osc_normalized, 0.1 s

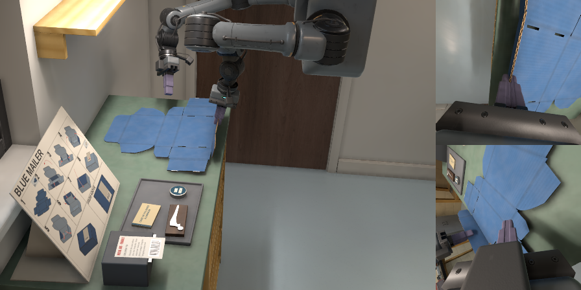R 549 -152 97, -12 68 -73, 57 -55 -61, 0. L 349 0 75, 19 -6 -98, 98 -1 20, 3. Base. Camera 223 1694 993, 6 -86 -51, -100 -9 3

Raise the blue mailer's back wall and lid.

[0.080, -0.079, -0.057, 0.056, 0.151, -0.134, 1.00, -0.001, 0.015, 0.068, -0.068, -0.009, 0.006, 1.00, 0.000, 0.000, 0.000]
